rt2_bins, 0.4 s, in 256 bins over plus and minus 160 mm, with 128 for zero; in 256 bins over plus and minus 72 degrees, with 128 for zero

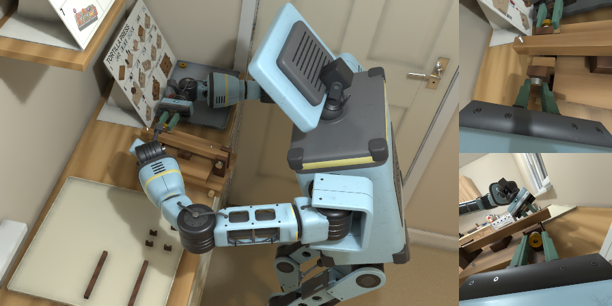R 591 -190 76, 16 99 0, 97 -15 -20, 26. L 614 -42 73, 24 -65 -72, -90 13 -41, 21. Base. Camera 266 1184 1380, 5 -71 -71, -98 -17 10

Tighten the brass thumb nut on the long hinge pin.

0 128 128 128 133 160 128 204 127 127 129 124 105 128 213 128 128 128
